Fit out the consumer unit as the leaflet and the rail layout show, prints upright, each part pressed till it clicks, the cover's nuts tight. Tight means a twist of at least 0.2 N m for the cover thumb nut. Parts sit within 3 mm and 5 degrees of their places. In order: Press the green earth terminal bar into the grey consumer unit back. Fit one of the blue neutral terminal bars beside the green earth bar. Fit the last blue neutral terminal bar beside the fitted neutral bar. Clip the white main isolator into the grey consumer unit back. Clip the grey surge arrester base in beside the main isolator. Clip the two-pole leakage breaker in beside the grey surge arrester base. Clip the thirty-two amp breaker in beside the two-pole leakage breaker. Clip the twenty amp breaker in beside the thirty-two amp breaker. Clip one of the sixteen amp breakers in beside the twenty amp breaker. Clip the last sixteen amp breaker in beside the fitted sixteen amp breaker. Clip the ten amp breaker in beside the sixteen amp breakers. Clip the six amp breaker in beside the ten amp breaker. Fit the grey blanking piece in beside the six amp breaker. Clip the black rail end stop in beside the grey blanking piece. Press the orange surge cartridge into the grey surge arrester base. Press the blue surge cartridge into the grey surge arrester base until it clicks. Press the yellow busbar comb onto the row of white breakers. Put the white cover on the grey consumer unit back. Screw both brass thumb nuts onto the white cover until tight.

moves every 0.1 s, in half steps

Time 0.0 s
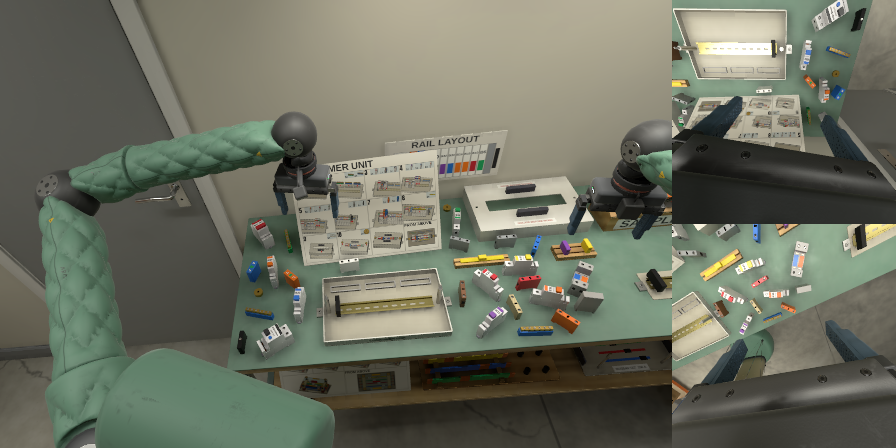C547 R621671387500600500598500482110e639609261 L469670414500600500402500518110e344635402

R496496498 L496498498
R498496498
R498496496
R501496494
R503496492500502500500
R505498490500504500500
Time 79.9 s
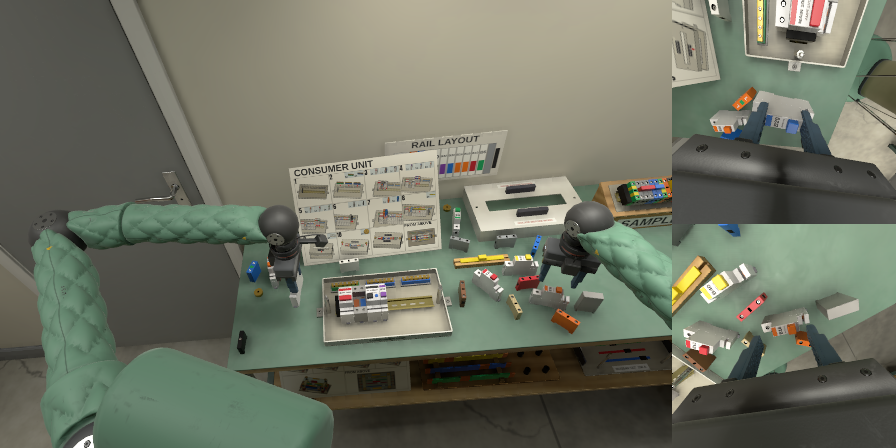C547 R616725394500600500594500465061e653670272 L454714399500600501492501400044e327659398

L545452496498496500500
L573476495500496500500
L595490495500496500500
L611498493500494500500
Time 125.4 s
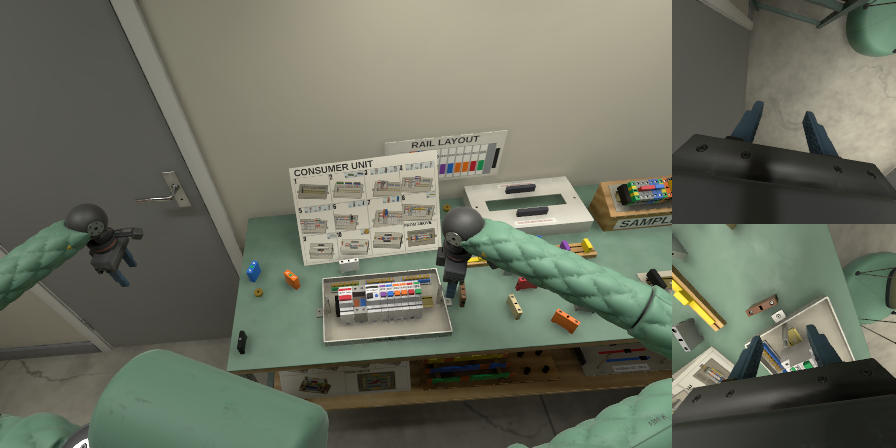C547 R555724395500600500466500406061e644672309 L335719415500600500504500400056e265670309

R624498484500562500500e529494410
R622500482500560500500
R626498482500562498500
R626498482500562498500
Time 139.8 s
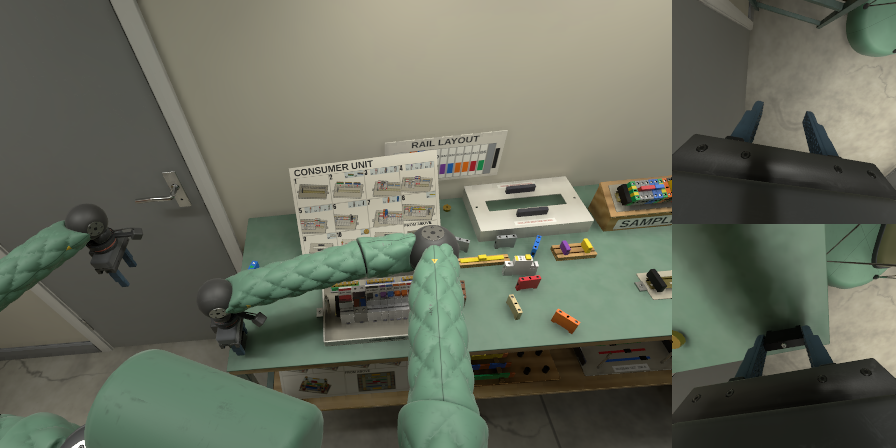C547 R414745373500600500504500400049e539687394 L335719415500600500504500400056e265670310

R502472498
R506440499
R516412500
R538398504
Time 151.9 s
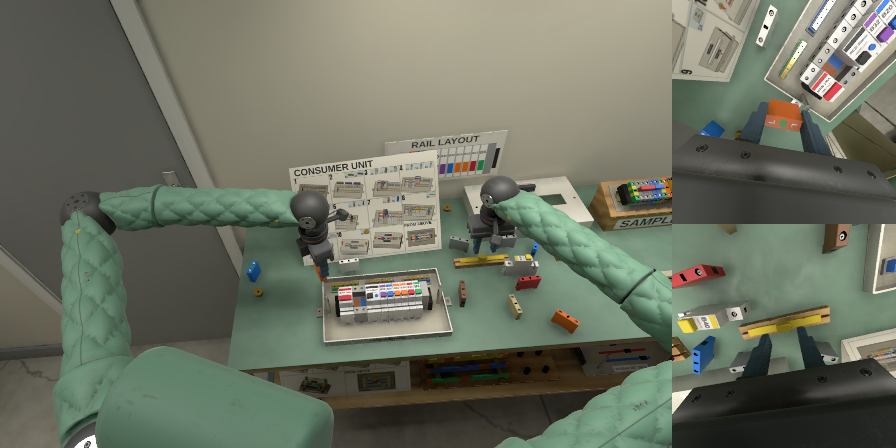C547 R582735430500600500400500496037e641677317 L472715407499600501535501406044e347653407

L594500443498546498500e605508536
L577496453500538498500
L554500465500528498500
L530506481500516498500
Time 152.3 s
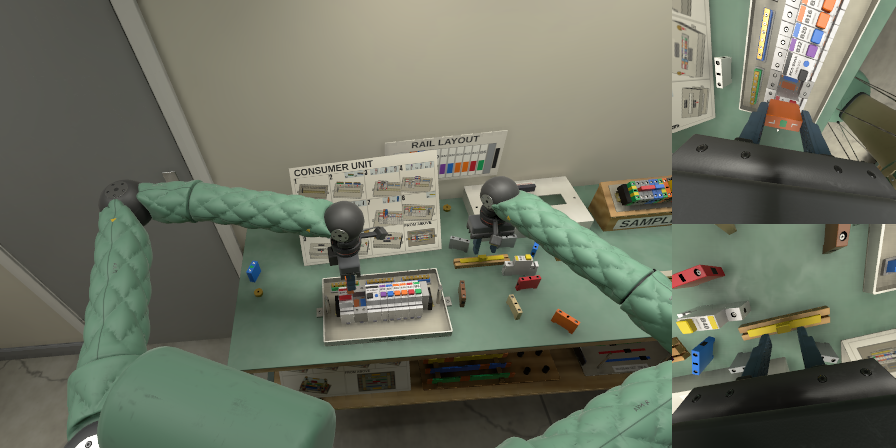C547 R582735429500600500400500496037e641677317 L490715397500600500507500400044e365653413

L513516489
L503518494500502500500
L500516498
R498496498
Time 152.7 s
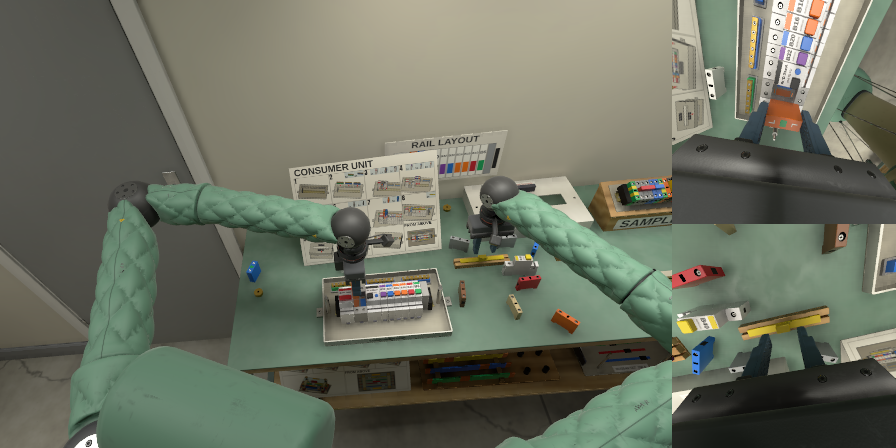C547 R582735429500600500400500496037e641677317 L492720396500600500504500400044e368656414

hold
L496496498
hold
hold
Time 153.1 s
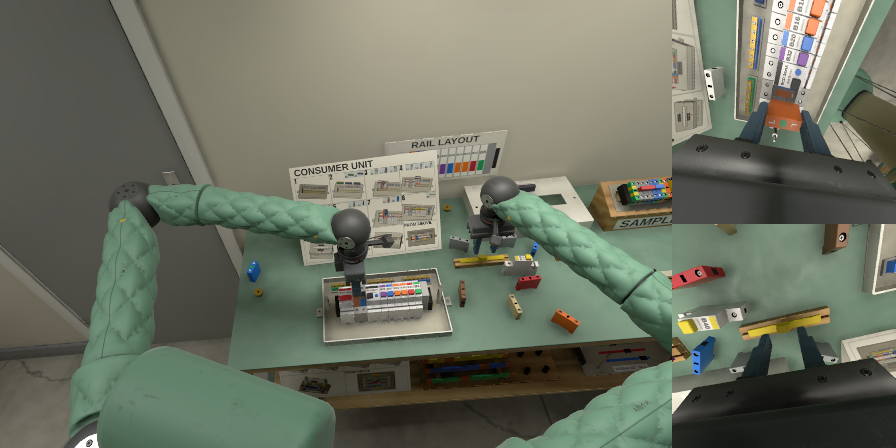C547 R582735429500600500400500496037e641677317 L492720396500600500504500400044e368656414

hold
hold
L498498498
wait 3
L498504498
L498512498
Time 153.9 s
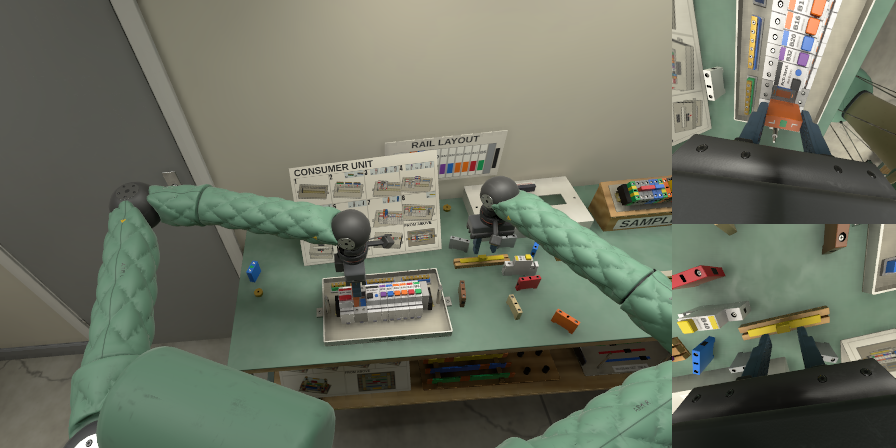C547 R582735429500600500400500496037e641677317 L492721396500600500504500400044e368656414

L498524498
L498534500
L498540500
L498540498
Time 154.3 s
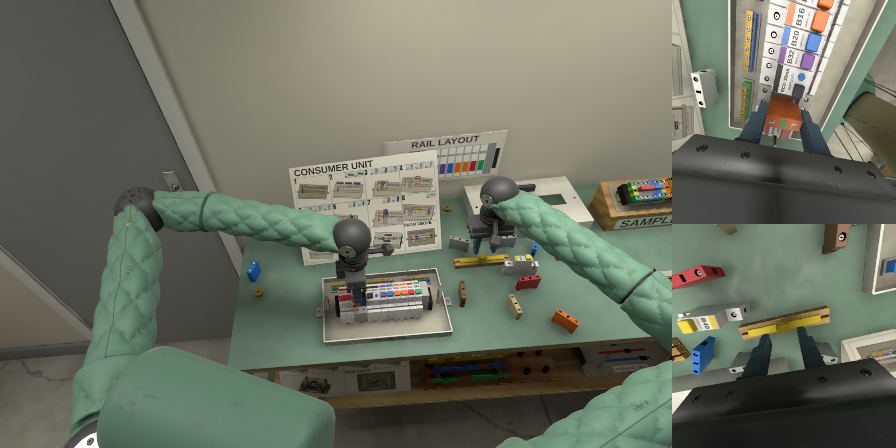C547 R582735429500600500400500496037e641677317 L492729396500600500504500400044e368660415

L498534498
L498532498e506520503
L498526498
L498526498
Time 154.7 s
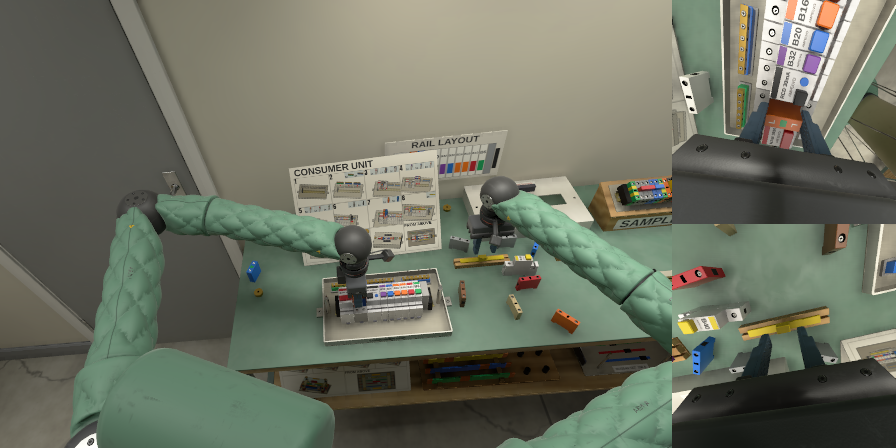C547 R582734429500600500400500496037e641677317 L492733396500600501504501400044e369663415

L496532498
L496536498
hold
hold
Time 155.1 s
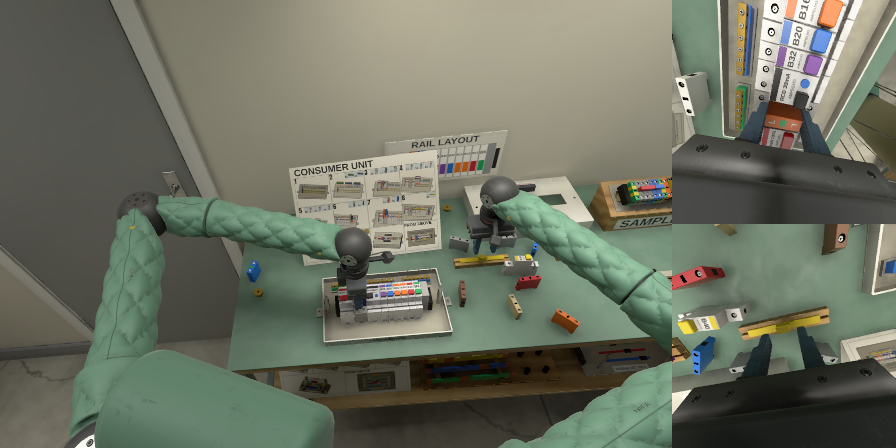C547 R582735429500600500400500496037e641678317 L492735396500600501504501400044e369664415

L496518498
L496508498
L496500498
L496492498
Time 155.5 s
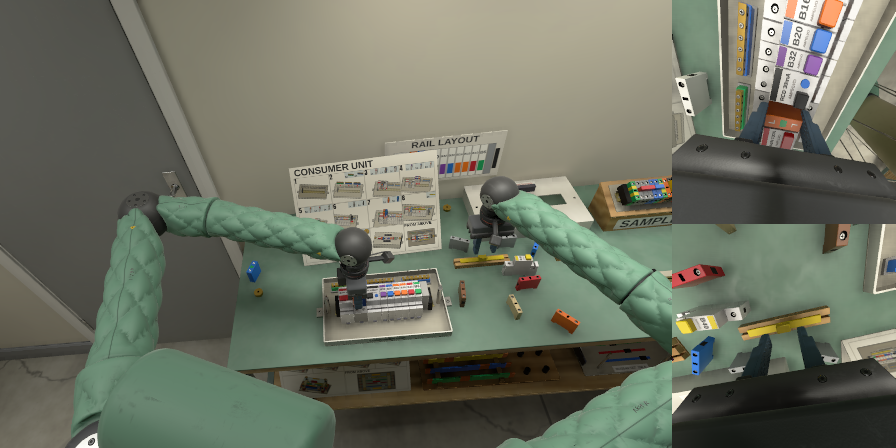C547 R582735429500600500400500496037e641678317 L492735396500600501504501400044e369664415

hold
hold
L496492498498502500512
hold
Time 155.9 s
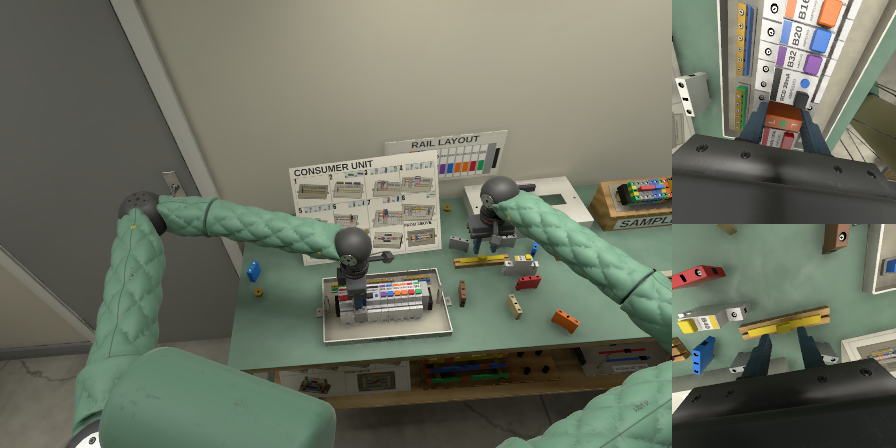C547 R582735429500600500400500496037e641678317 L492735396500600500504500400046e368664415

L496492498500500500500
hold
L498490498
L500480498
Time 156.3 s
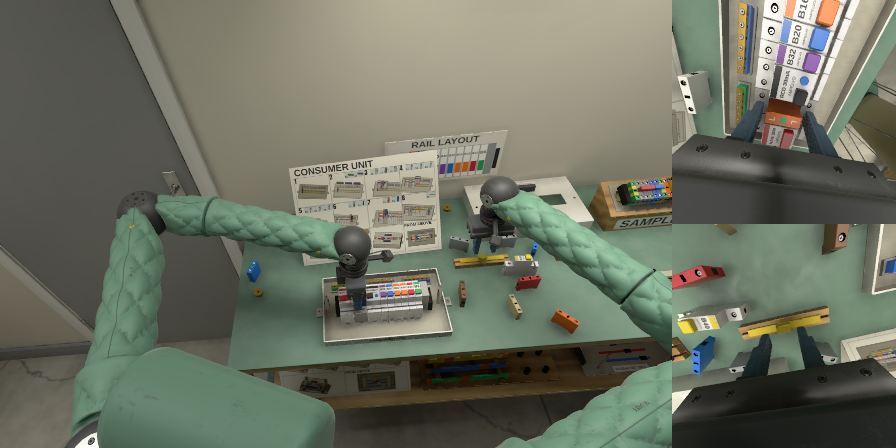C547 R582735429500600500400500496037e641677317 L492734396500600500504500400056e368663415

L500464498
L498450498
L494452499
L488474503
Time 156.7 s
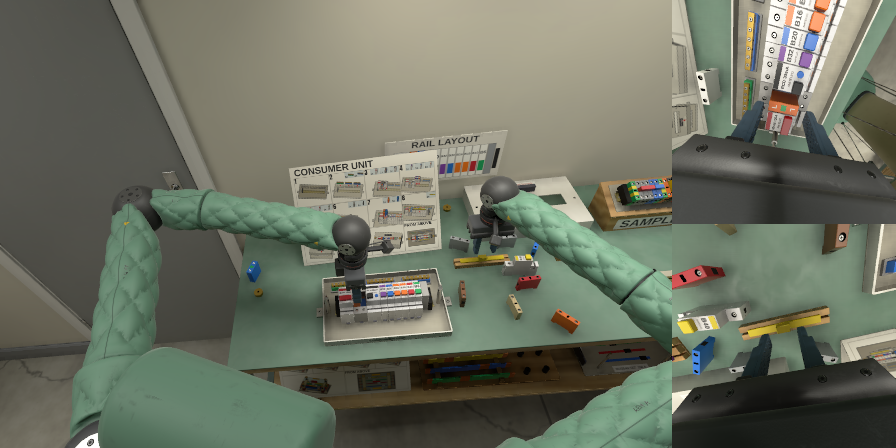C547 R582735429500600500400500496037e641677317 L491725396500600500504500400056e368659414

L475490510500504500505e476496496
L454496518500506500500
L429498529500508500500
L408500537498512500500
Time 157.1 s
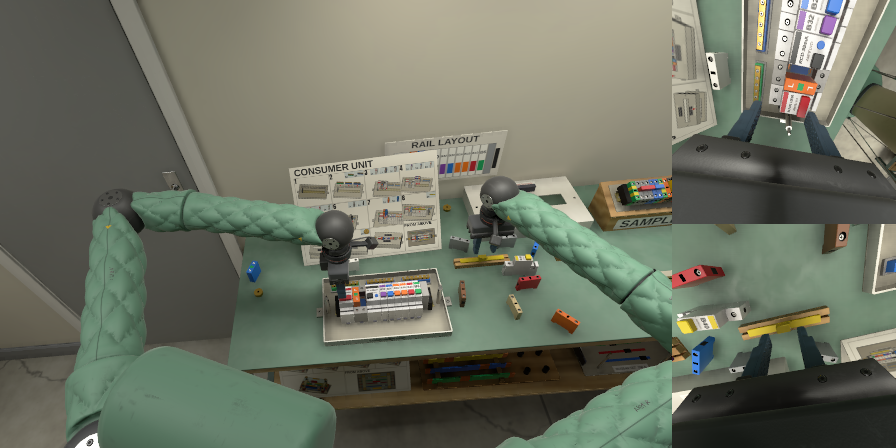C547 R582735429500600500400500496037e641677317 L483724400500600500500500400061e357658412

L393498544500514500500
L387498547500514500500e394510457
L387496549500514500500e396506452
L383496551500514500500e401508446
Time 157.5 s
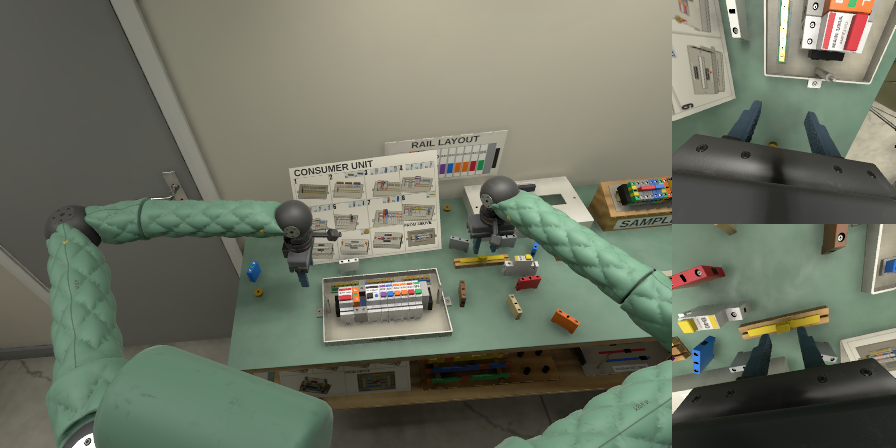C547 R582734429500600500400500496037e641677317 L459724410500600500489500401061e334659402

L383500551500514500500e403510442
L384498551500516500500
L385498549500516500500
L389496547500514502500
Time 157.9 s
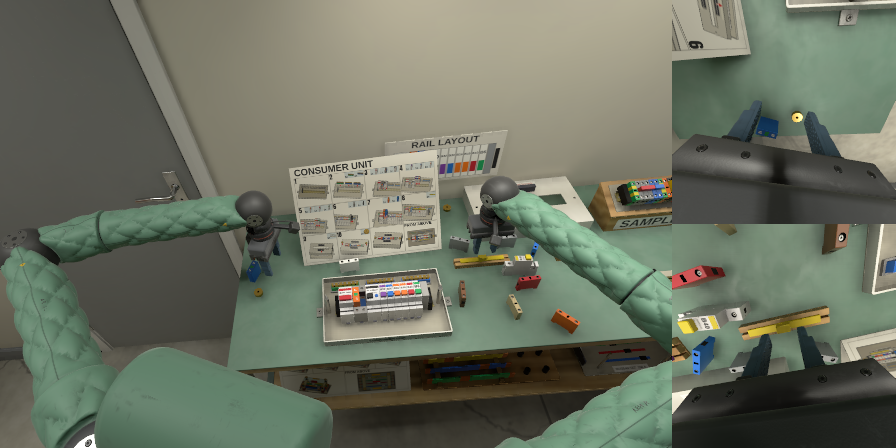C547 R582735429500600500400500496037e641677317 L431724422501600500477500403061e313661387

L397498542502512502500e441508450
L418500534502510500500e460502462
L441508524500506500500
L464520515500504500500
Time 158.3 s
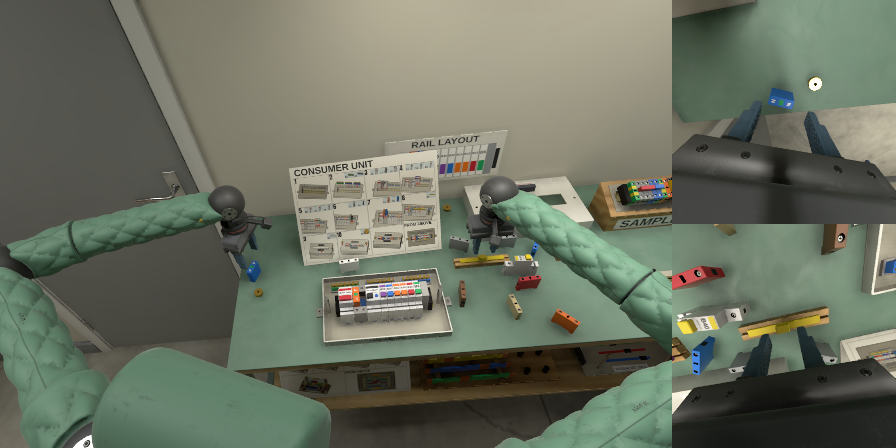C547 R582735429500600500400500496037e641677317 L416726429501600500470500404061e301662377

L485526507
L494522501
L498514498
hold
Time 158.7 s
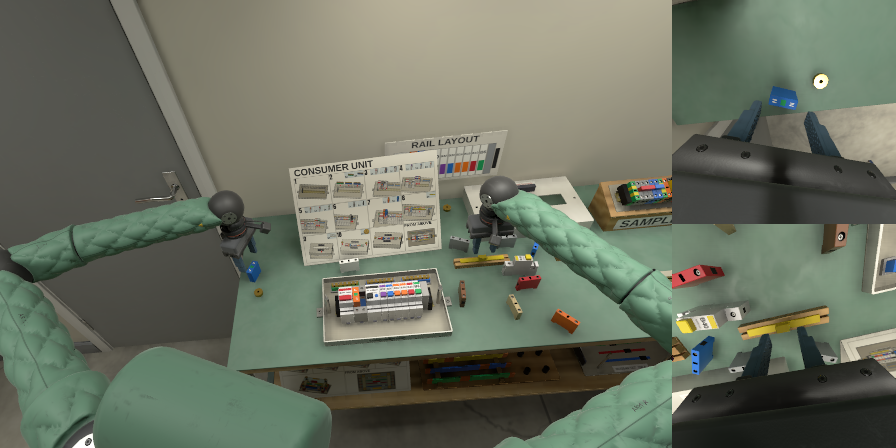C547 R582735429500600500400500496037e641677317 L414730429500600500470500405061e300664376

hold
hold
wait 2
L502498498
L504498498
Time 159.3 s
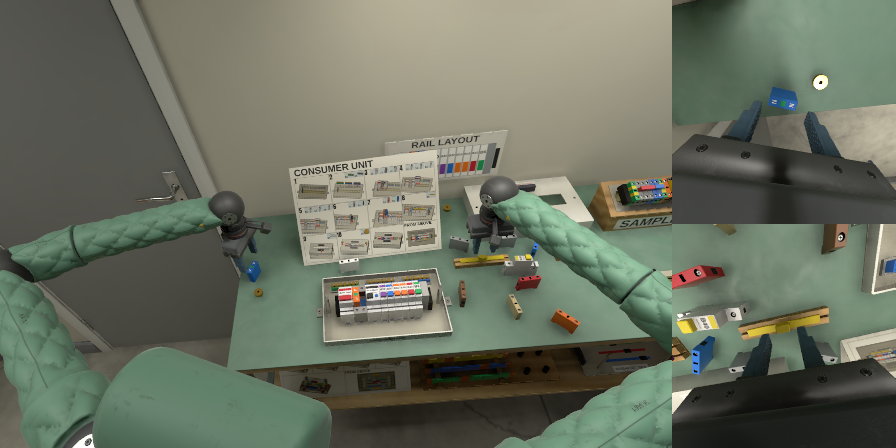C547 R582735429500600500400500496037e641677317 L415730429500600500470500405061e300665376

hold
hold
hold
L498504500500502500500
L498514500
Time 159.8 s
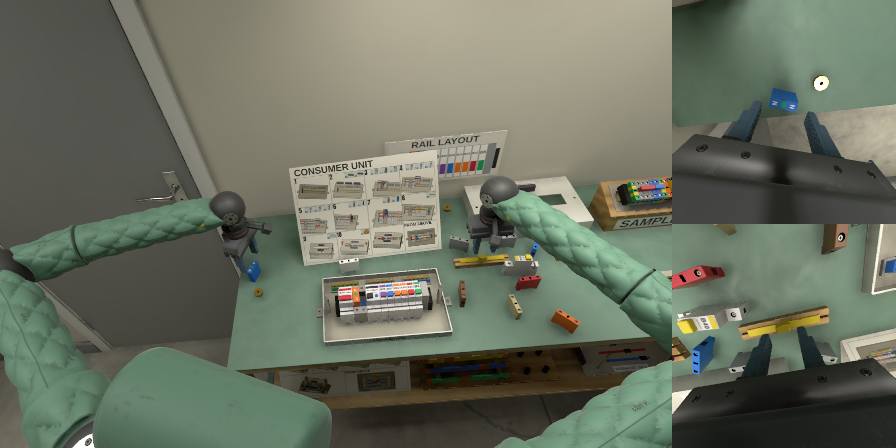C547 R582735429500600500400500496037e641677317 L415731430500600500469500405061e300665376

L500532500500502500500
L500542500
L498536498
L498522498500500500460
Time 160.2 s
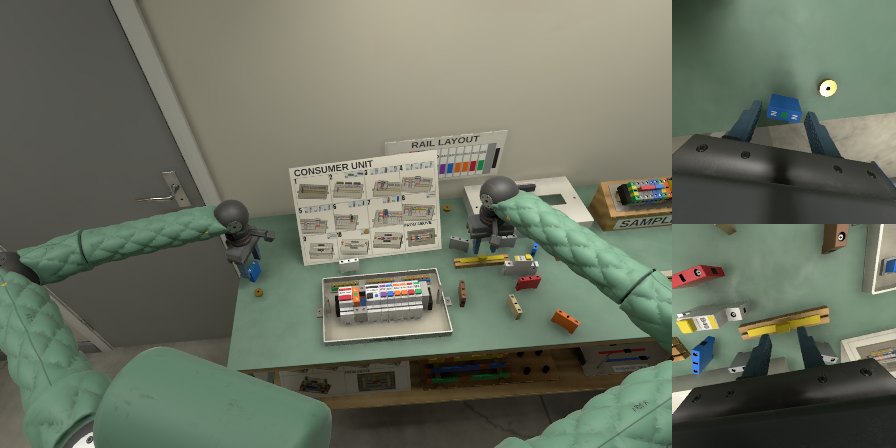C547 R582735429500600500400500496037e641677317 L415739430500600500469500405061e301668377

L500508498500500500460
L500500498502500500460
L500496498502500500460
L498496498500500500490
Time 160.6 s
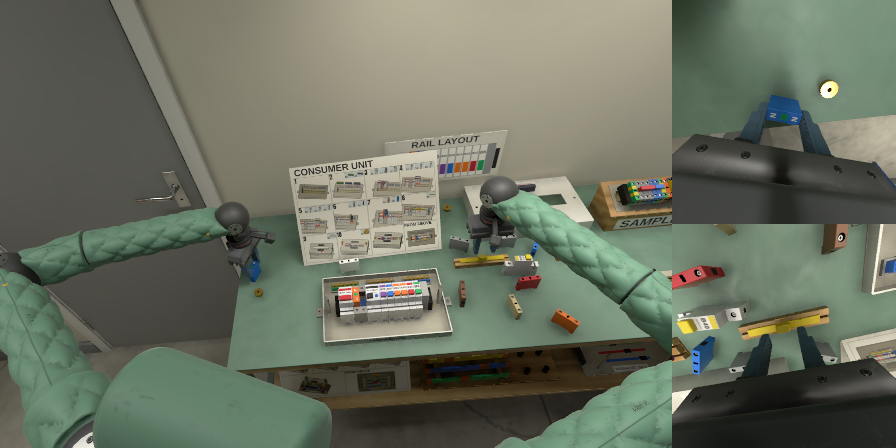C547 R582735429500600500400500496037e641677317 L415740430500600500468500405044e301669377

L498486500500500500490
Re495504512 L500470498500500500490e507486507
L507438495e509474509
L515410491500498500500e511470511
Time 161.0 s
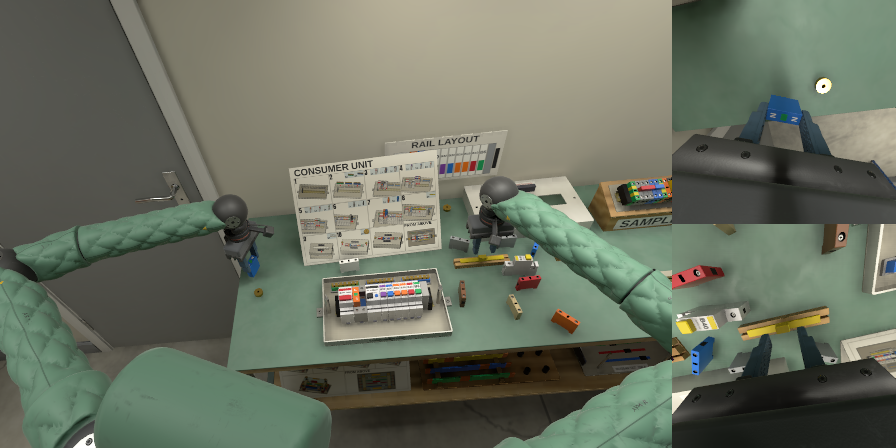C547 R582735429500600500400500496037e641677317 L416731430500600500469500405044e301665377

L534398483500496500500e524466522
L559402472500492500500e544462539
L586428460500490500500e563470554
L605458454500486500500e582478566
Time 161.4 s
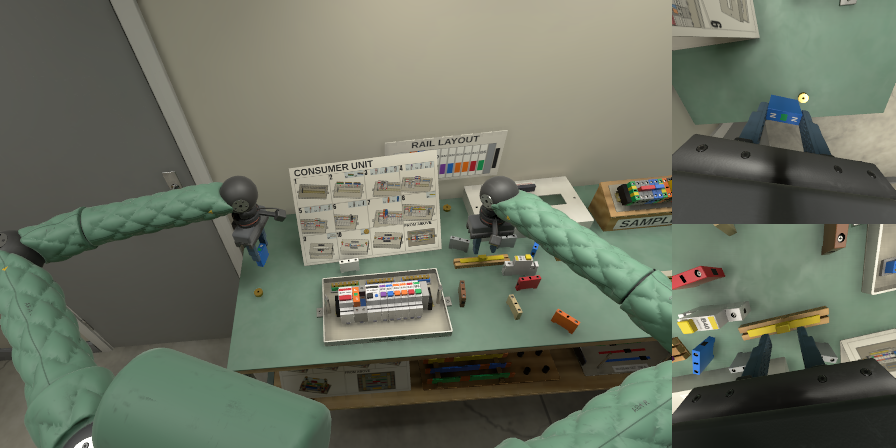C547 R582735429500600500400500496037e641677317 L430714423500600500475500403044e308657383

L616484449500484500500e592486571
L620494445500484500500e601488572
L618496445498486500500e606490569
L616496445500486498500e612494563
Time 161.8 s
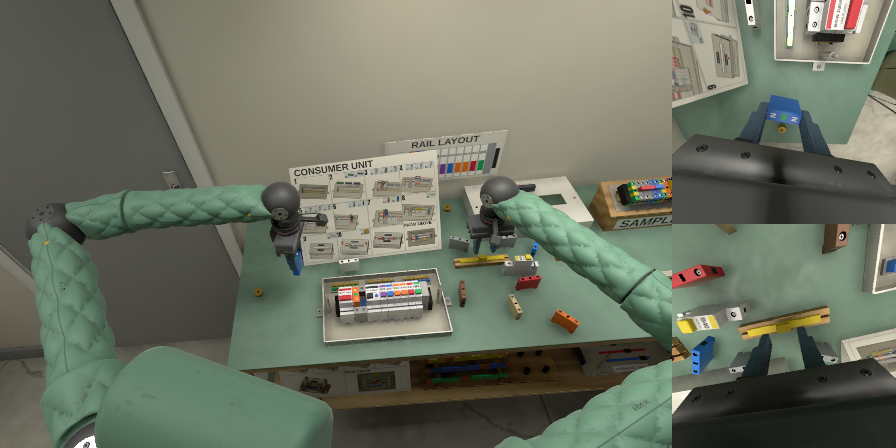C547 R582735429500600500400500496037e641677317 L453713414499600500485500401044e328653398

L616498445500484498500e615494557
L618498445500484498500
L614496449500484498500
L607496450500486500500
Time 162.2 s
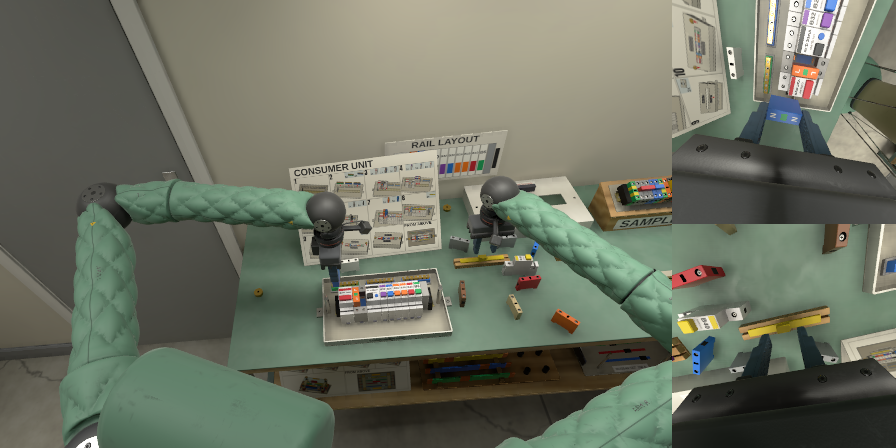C547 R582735429500600500400500496037e641677317 L482713402500600500498500400044e353651409

L586498460500488500500
L568500466500492498500e582500520
L538506480500494498500
L517514490
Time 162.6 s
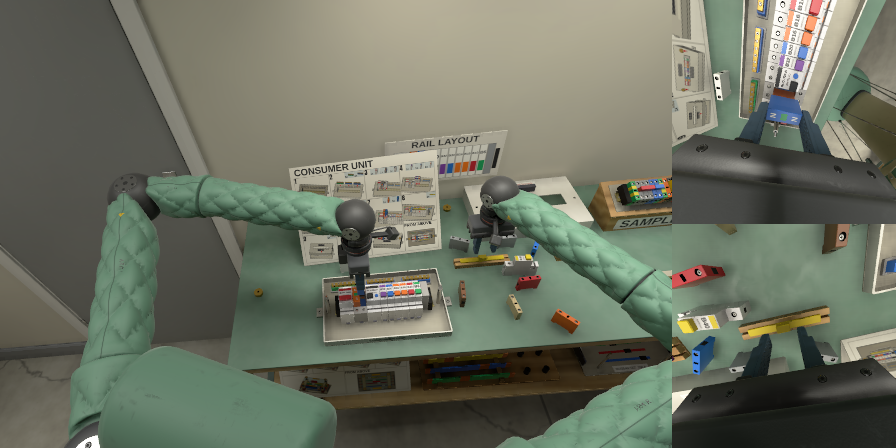C547 R582735429500600500400500496037e641677317 L495714396500600500504500400044e370650414

L504520496
L498516498
L498508498
hold
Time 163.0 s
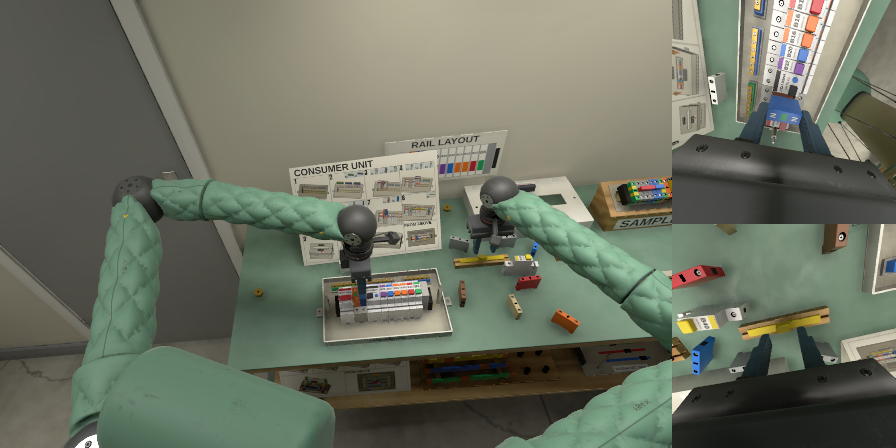C547 R582735429500600500400500496037e641677317 L495718396500600500504500400044e371652415

hold
hold
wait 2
L496498500
L494498499
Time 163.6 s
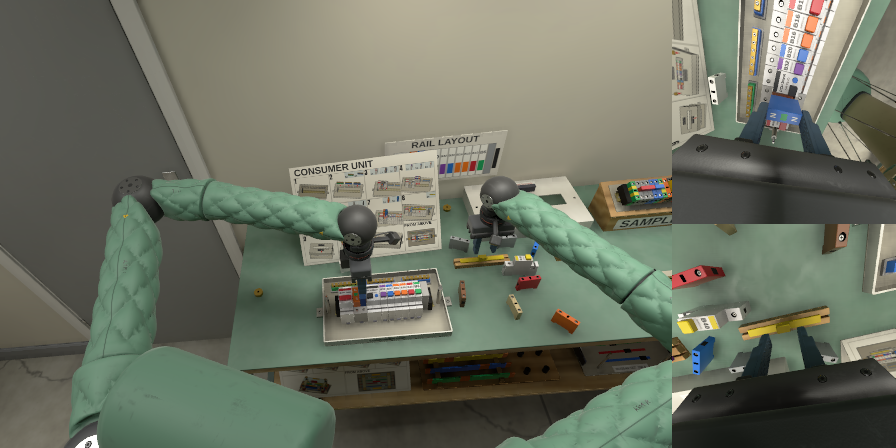C547 R582735429500600500400500496037e641677317 L495718396500600500504500400044e371652414

hold
L496496498
hold
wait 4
L500506498
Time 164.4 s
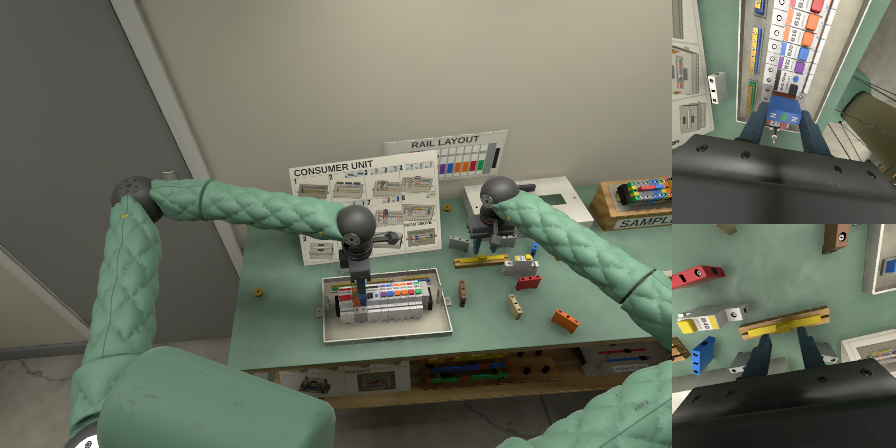C547 R582735429500600500400500496037e641677317 L495718396500600500504500400044e371652414

L504516498
L502528498
L500536498
L498538498
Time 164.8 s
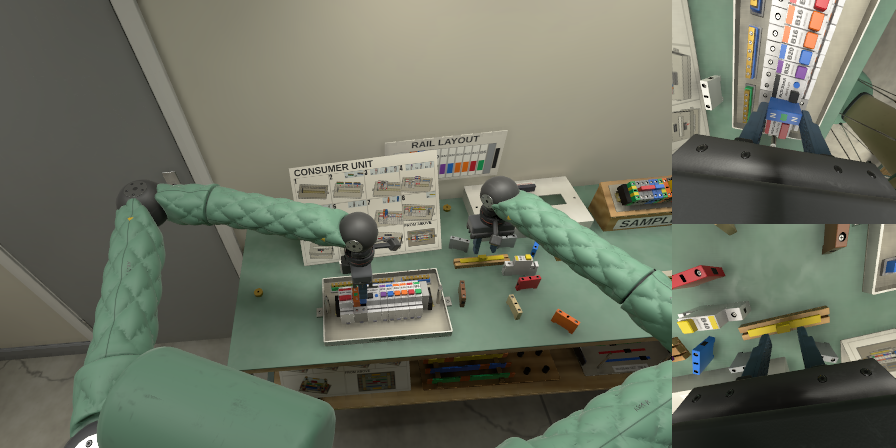C547 R582735429500600500400500496037e641677317 L496725396500600500504500400044e372655415

L498532498
L498522498
L498518498
L498512498
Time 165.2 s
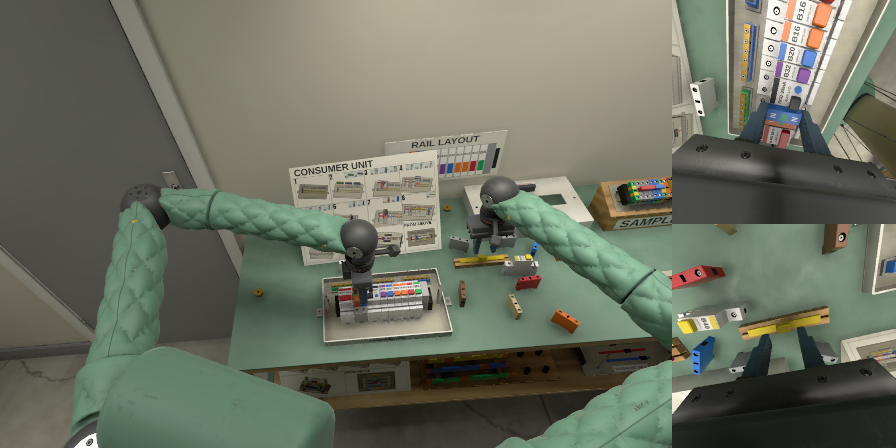C547 R582735429500600500400500496037e641677317 L496729396500600500504500400044e372659415

L498510498
hold
hold
L498506498500500500510
hold
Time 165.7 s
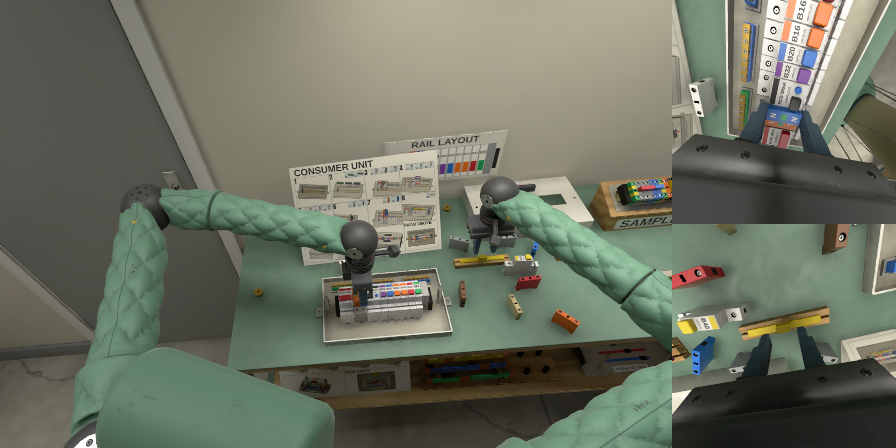C547 R582735429500600500400500496037e641677317 L496730396500600500504500400052e372659415

hold
hold
L496490498
L496476498
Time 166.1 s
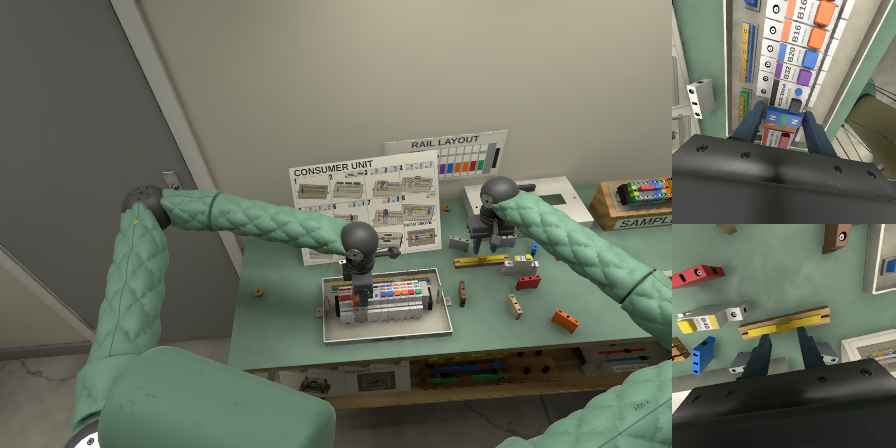C547 R582735429500600500400500496037e641677317 L496730396500600500504500400054e372660415

L496462498e504480498
L494464499
L488476499
hold
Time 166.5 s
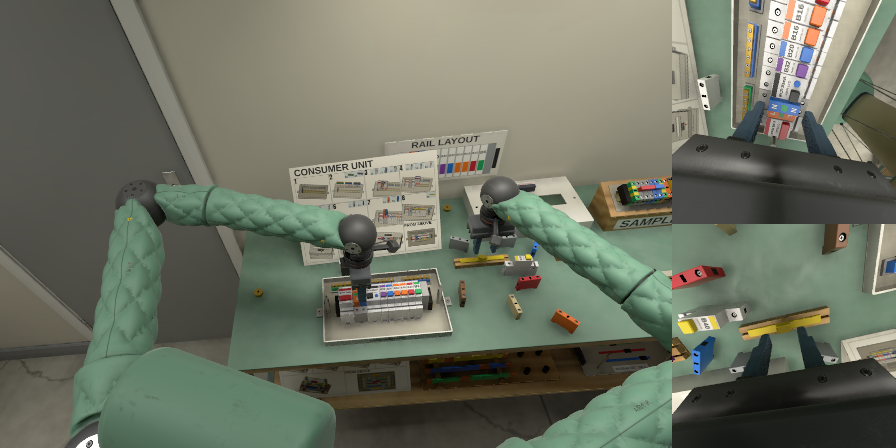C547 R582735429500600500400500496037e641677317 L495724396500600500504500400054e371655415

hold
hold
L498496498500500500466
hold
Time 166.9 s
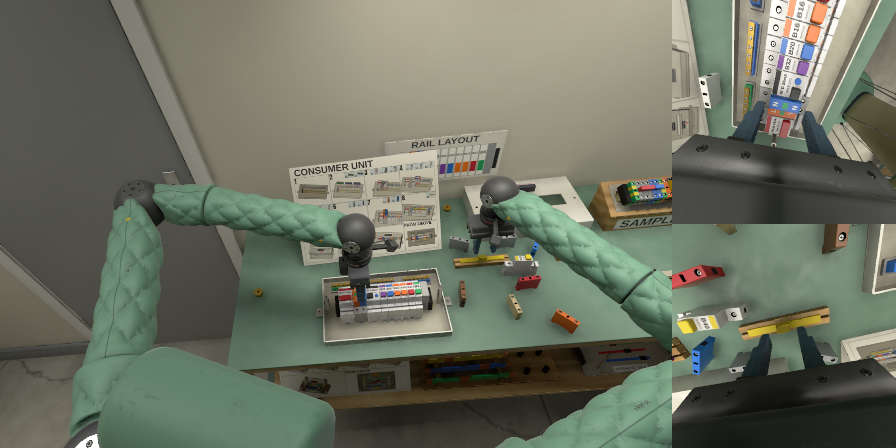C547 R582735429500600500400500496037e641677317 L494724396500600500504500400047e370655415

hold
hold
L498502498
L498510498
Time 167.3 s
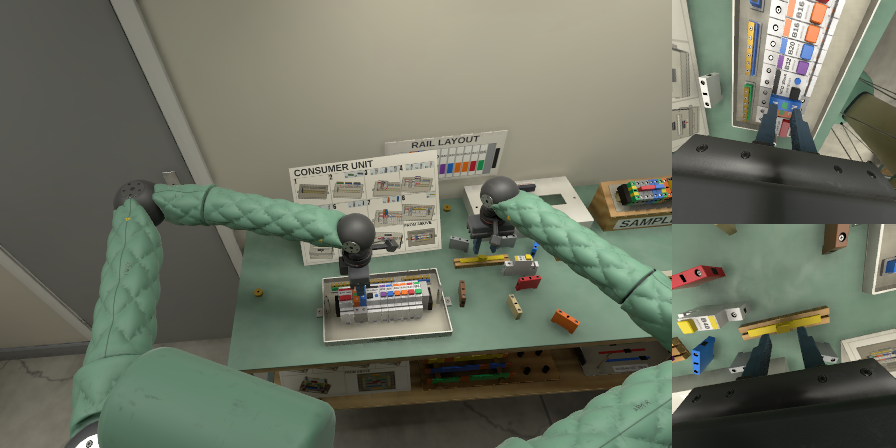C547 R582735429500600500400500496037e641677317 L494724396500600500504500400020e370655415

L498518500
L498524500
L498524498
L496524498
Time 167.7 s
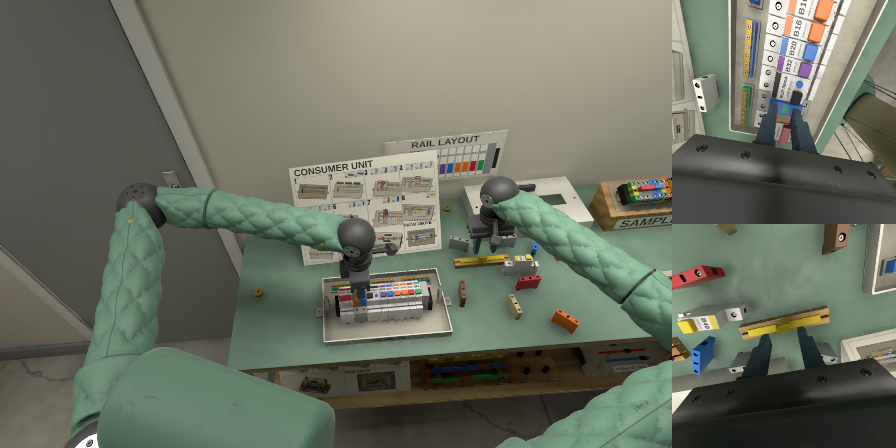C547 R582735429500600500400500496037e641677317 L494728396500600500504500400020e371658415

L496530498
L498536498
L498536498
hold
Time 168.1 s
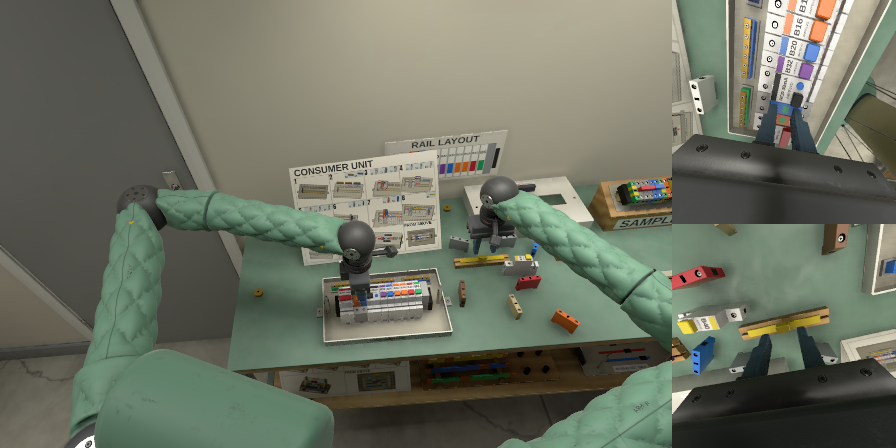C547 R582735429500600500400500496037e641677317 L494730396500600501504501400020e371659415

L496522498
L496510498
L496502498
hold
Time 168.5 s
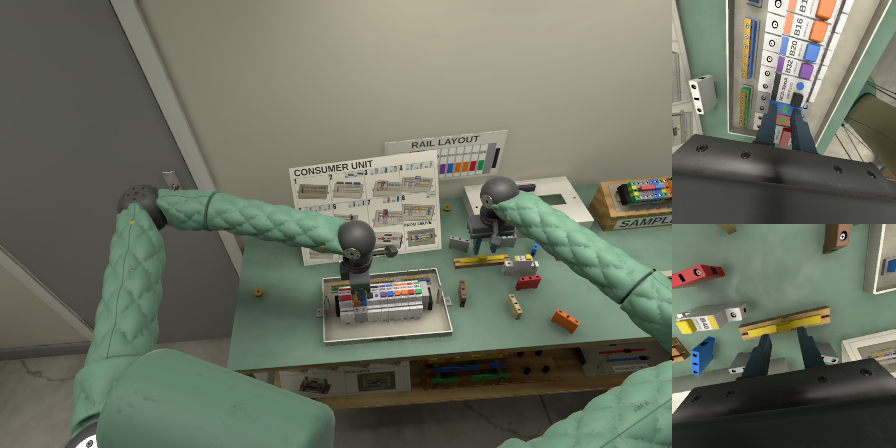C547 R582735429500600500400500496037e641677317 L494730396500600500504500400020e371659415

hold
R498500496
R500512496498500502500
R500528496
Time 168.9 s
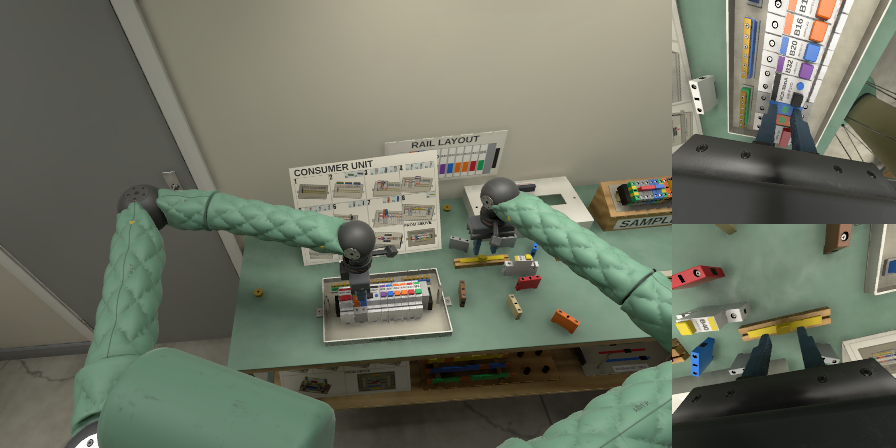C547 R582736429499600499400499496037e641677317 L494730396500600500504500400020e371659415

R498538498498502502500
R498534498
R498520498500500500463
hold
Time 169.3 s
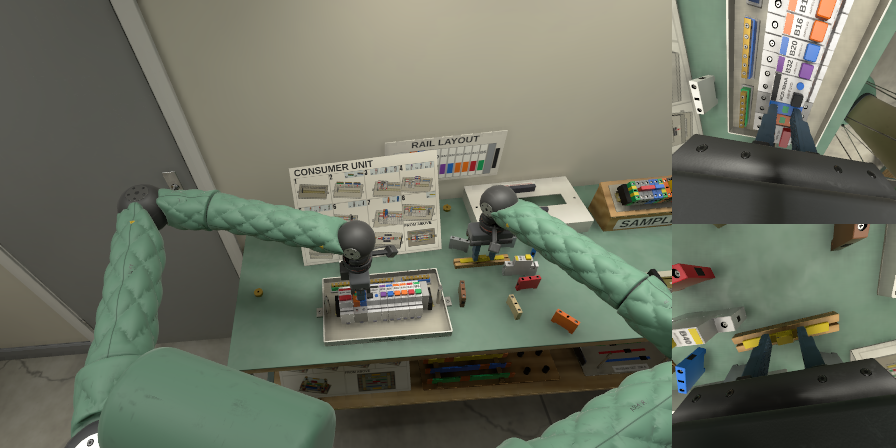C547 R582743429498600498400498497037e641680317 L494730396500600500504500400020e371659415

hold
hold
L498498498
R498486498 L498488498
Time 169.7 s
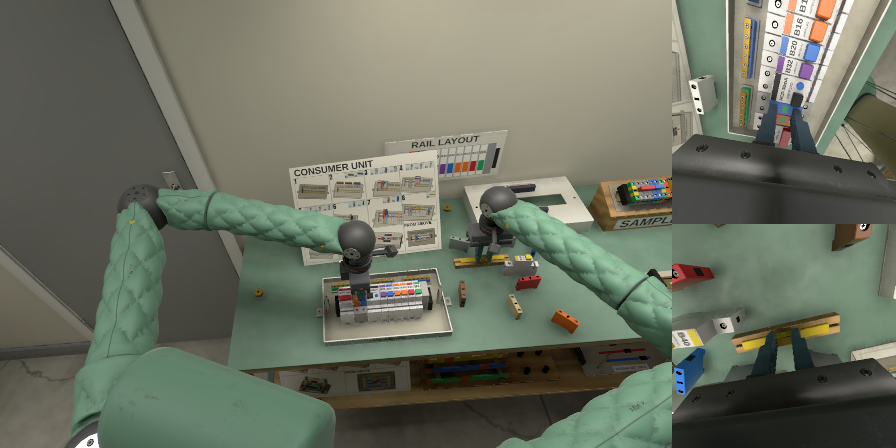C547 R582743429499600498400498496021e641680317 L494729396500600500504500400020e371659415

R496470498 L496474498
R489438493 L490468499500496500500
R477410486 L478474500500488500523
R456398474 L455484508500474498500e459494490
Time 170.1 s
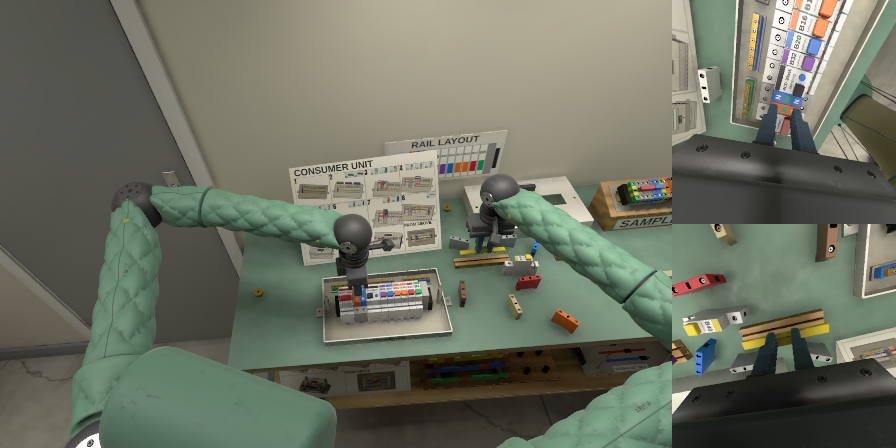C547 R580729427499600498400499497021e641677317 L491724397500600500510500401020e368656414

R432406459 L430492515500458498500
R409436445500500500500 L403496523500442500500
R396466436 L383498527500428500500
R388488431500500500500 L373498530500422500500e378506452
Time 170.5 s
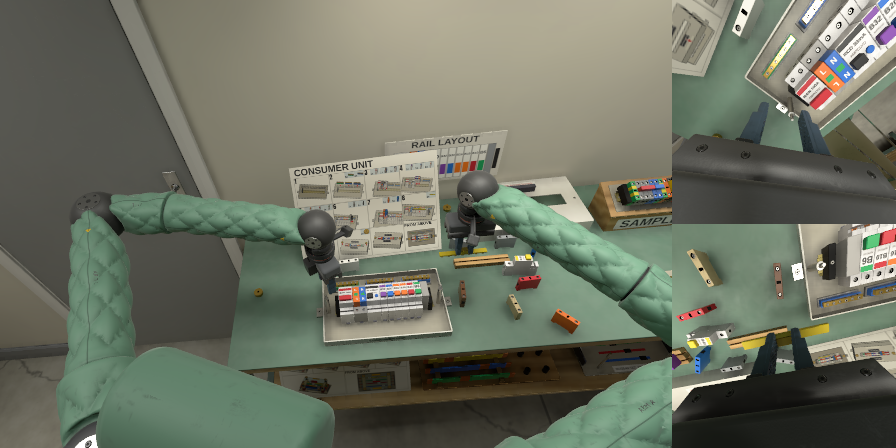C547 R560718415499600499400499497021e641673318 L470724402501600500554500416043e347656408

R388496431 L373498528500422500500e381502444
R388500429500500500500e483502534 L373498530500420502500e381504438
R388500431e477502546 L374498530500420502500e392512435
R390498433500498500500e473504552 L376498530500422500500e396514430
